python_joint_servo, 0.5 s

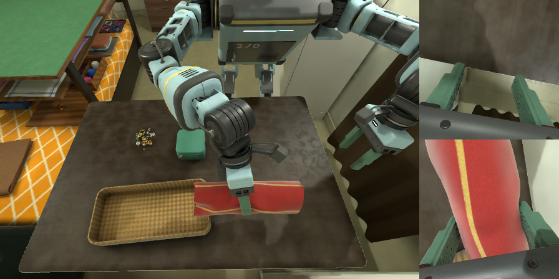R joints 128 19 -80 59 83 -77 -53, 736 -113 129, 34 21 -92, 93 2 36, 69. L joints 129 36 -79 85 92 -88 -42, 626 172 139, 16 -21 -97, -99 2 -17, 60. Torso joints 254. Base. Camera 887 -181 604, -55 -3 -84, -2 100 -2
right.servo_j([2.241, 0.326, -1.402, 1.036, 1.441, -1.336, -0.924])
right.gripper.move(0.069)
left.servo_j([2.258, 0.627, -1.384, 1.485, 1.609, -1.529, -0.741])
left.gripper.move(0.060)
torso.move(0.254)
base.move(0.000, 0.000, 0.000)

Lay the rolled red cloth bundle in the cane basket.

right.servo_j([2.219, 0.494, -1.331, 0.971, 1.498, -1.398, -1.202])
right.gripper.move(0.063)
left.servo_j([2.257, 0.627, -1.385, 1.486, 1.608, -1.528, -0.740])
torso.move(0.255)
